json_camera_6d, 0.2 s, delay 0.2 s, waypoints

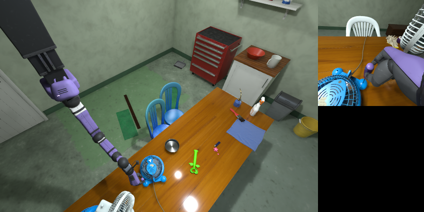R -131 579 1181, 43 42 80, 23 81 -55, 1, tips 16 31 121, 16 63 122, 7 32 70, -8 28 64, -17 31 56. Base. Camera 2238, 0 -65 -76
{"arm": {"position": [-0.131, 0.579, 1.181], "rotation": [0.872, -0.420, -0.253, 0.229, 0.805, -0.547], "gripper": 0.001, "thumb": [0.016, 0.031, 0.121], "index": [0.016, 0.063, 0.122], "middle": [0.007, 0.032, 0.070], "ring": [-0.008, 0.028, 0.064], "little": [-0.017, 0.031, 0.056]}, "base": [0.000, 0.000, 0.000]}

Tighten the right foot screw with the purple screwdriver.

{"arm": {"position": [-0.133, 0.581, 1.192], "rotation": [0.881, -0.117, -0.458, -0.167, 0.829, -0.533], "gripper": 0.000, "thumb": [0.021, 0.068, 0.101], "index": [0.024, 0.023, 0.103], "middle": [0.007, 0.032, 0.070], "ring": [-0.008, 0.029, 0.063], "little": [-0.016, 0.031, 0.057]}, "base": [0.000, 0.001, 0.000]}
